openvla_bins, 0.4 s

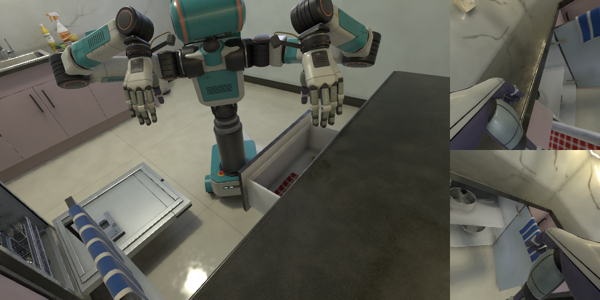R -192 -115 622, 15 76 63, 1 64 -77, 93, tips 15 -10 122, 21 103 119, 4 105 123, -13 105 119, -28 101 98. L 215 -99 552, 15 76 63, -1 -63 77, 93, tips 15 10 122, 21 -103 119, 4 -105 123, -13 -106 119, -28 -102 98. Camera 1208, -15 -76 -63

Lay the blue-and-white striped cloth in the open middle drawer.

123 142 118 130 136 135 239 128 134 128 128 123 130 128 122 128 128 122 128 128 124 130 128 129 128 128 128 128 255 128 128 128 128 128 128 128 128 128 128 128 128 128 128 128
